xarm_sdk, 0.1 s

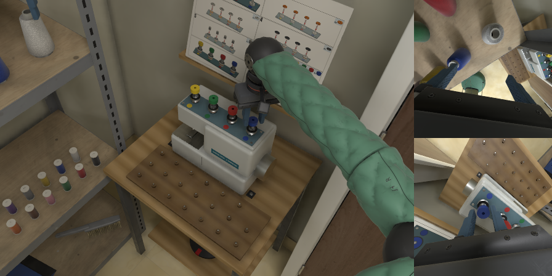R 831 -557 973, 0 0 -100, -16 99 0, 33. L 902 -9 1260, 0 0 -100, 0 -100 0, 110. Camera 178 -373 1715, 63 -6 -78, -7 -100 2
right.set_servo_cartesian([830.9, -557.3, 972.9, 179.9, -0.1, -170.7])
right.set_gripper_position(258)
left.set_servo_cartesian([901.6, -9.3, 1260.1, -179.9, 0.0, 0.0])
left.set_gripper_position(850)

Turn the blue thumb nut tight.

right.set_servo_cartesian([830.5, -557.2, 972.7, 179.8, -0.1, -170.8])
right.set_gripper_position(204)
left.set_servo_cartesian([901.5, -9.3, 1260.1, -180.0, 0.0, 0.0])
